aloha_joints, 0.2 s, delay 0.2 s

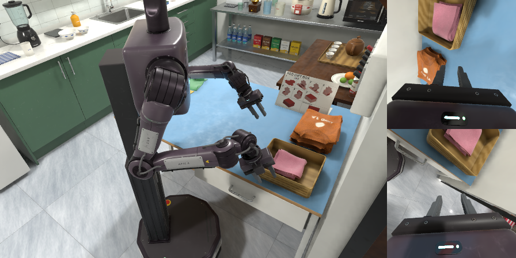R joints -25 0 11 131 -40 -76 -57, 398 -237 979, 46 0 -89, 89 0 46, 46. L joints -5 32 -13 119 -49 -53 -34, 467 148 976, 54 -24 -81, -73 33 -59, 30. Torso joints 872. Base. Camera 153 -859 1739, -1 77 -63, 100 -3 -6
[-0.088, 0.555, -0.227, 2.071, -0.857, -0.927, -0.586, 0.27, -0.433, 0.006, 0.200, 2.284, -0.706, -1.324, -0.996, 0.42, 0.872, 0.000, 0.000, 0.000]

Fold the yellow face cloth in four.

[-0.090, 0.556, -0.227, 2.073, -0.856, -0.927, -0.586, 0.27, -0.434, 0.006, 0.200, 2.285, -0.706, -1.324, -0.996, 0.42, 0.872, 0.012, 0.009, 0.199]
